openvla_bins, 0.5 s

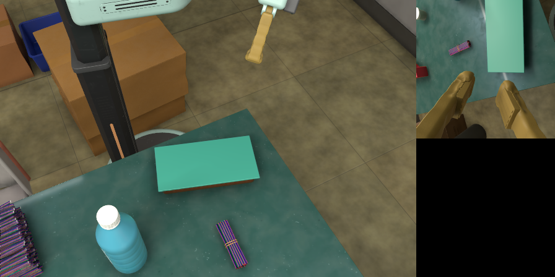R 89 -161 737, -26 88 40, 16 -37 92, 26. Camera 803, 0 -55 -84

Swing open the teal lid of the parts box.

114 141 124 71 146 151 66
